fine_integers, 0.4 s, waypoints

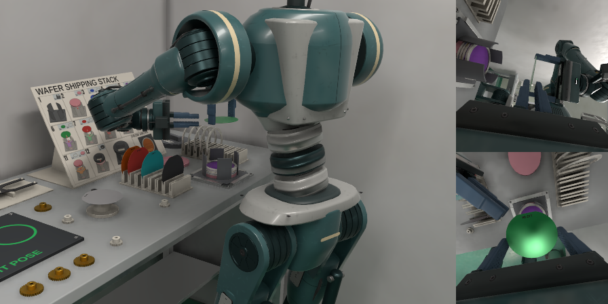R 389 -101 187, -1 -1 -100, 34 -94 1, 99. L 435 -37 175, -57 -82 1, 1 0 100, 12. Base. Camera -782 848 533, 74 -61 -29, -63 -77 4
38908,-10082,18697,30838,5424,-115,9905,43526,-3747,17541,15107,-4683,-4815,1200,0,0,0

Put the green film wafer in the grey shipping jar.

38972,-10157,14956,30861,5637,236,9619,45972,-279,17490,15101,-4693,-4823,1200,-9,-1,-2
